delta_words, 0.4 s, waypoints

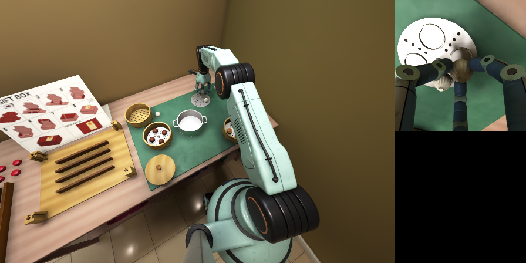R 37 644 671, 0 100 0, 86 0 51, 26, tips 0 -19 146, 19 11 146, -18 11 146. Base. Camera 705, 0 87 49, 100 0 0

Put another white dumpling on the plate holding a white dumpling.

R down 26 away 2 cw 1 close 15t500508497i490494495m509493495
